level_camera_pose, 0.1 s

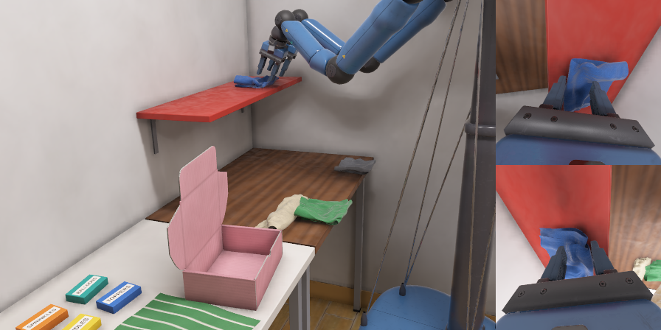R 106 229 1970, -43 90 7, 82 42 -38, 47. L 61 230 1871, -34 90 28, -82 -43 38, 47. Base. Camera 642, -1 31 95, 100 5 0
R526557743457590507582542462047 L515558718466590528418457538047 B500500500

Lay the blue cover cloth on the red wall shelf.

R528553742455589508581544462047 L516553717464589529419455538047
